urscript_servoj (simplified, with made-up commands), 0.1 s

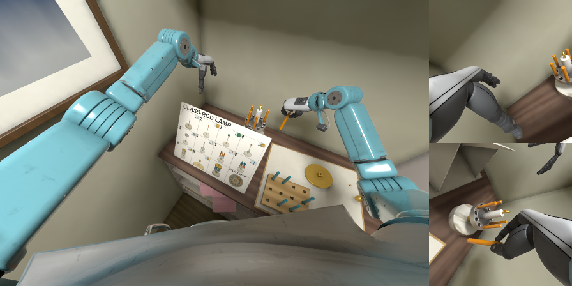R joints 20 40 0 97 52 -70 -53, 520 -403 249, 33 -29 -90, 66 75 -1, 0, tips 17 36 124, 16 58 124, 7 44 66. L joints 76 -7 -48 40 47 -57 0, 656 -57 356, 10 -11 -99, -80 58 -15, 96, tips 15 12 123, 21 -106 124, 4 -106 125. Torso joints 455. Base. Camera 99 -10 701, 57 -8 -82, -14 -99 0
right: servoj([0.3451, 0.7010, -0.0010, 1.6843, 0.9055, -1.2137, -0.9280])
right: rq_move(254)
right: set_thumb([0.017, 0.036, 0.124])
right: set_index([0.016, 0.058, 0.124])
right: set_middle([0.007, 0.044, 0.066])
left: servoj([1.3273, -0.1282, -0.8305, 0.6918, 0.8136, -0.9945, -0.0078])
left: rq_move(0)
left: set_thumb([0.015, 0.012, 0.123])
left: set_index([0.021, -0.106, 0.124])
left: set_middle([0.004, -0.106, 0.125])
set_torso([0.455])
set_base([0.000, 0.000, 0.0000])

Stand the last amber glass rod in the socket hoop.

right: servoj([0.4326, 0.7057, -0.0483, 1.6589, 0.9994, -1.2567, -1.0626])
right: rq_move(255)
right: set_thumb([0.016, 0.038, 0.124])
right: set_index([0.016, 0.055, 0.124])
right: set_middle([0.006, 0.044, 0.066])
left: servoj([1.3265, -0.1270, -0.8305, 0.6947, 0.8134, -0.9955, -0.0067])
